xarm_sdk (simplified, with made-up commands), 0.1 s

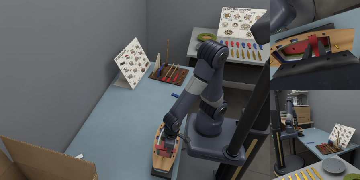R 257 209 872, 0 0 -100, 4 100 0, 23. Base. Camera 238 832 1788, 23 -74 -64, -97 -26 -4
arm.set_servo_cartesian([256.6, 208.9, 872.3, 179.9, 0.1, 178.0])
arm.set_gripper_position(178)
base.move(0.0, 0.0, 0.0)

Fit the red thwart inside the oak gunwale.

arm.set_servo_cartesian([256.0, 208.8, 871.0, 179.8, 0.2, 178.0])
arm.set_gripper_position(324)
base.move(0.0, 0.1, 0.0)
